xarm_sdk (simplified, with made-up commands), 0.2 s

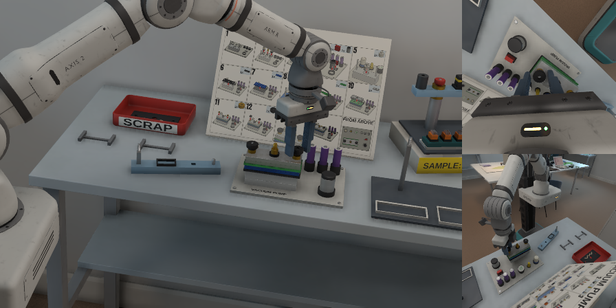R 447 -572 104, 0 -1 -100, -60 80 -1, 35. Base. Camera -1063 -479 863, 89 3 -46, 7 -99 7
arm.set_servo_cartesian([447.1, -572.3, 104.3, -179.6, -0.3, -143.1])
arm.set_gripper_position(272)
base.move(0.0, 0.0, 0.0)

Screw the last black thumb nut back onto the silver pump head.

arm.set_servo_cartesian([446.6, -572.1, 103.9, -179.5, -0.5, -112.6])
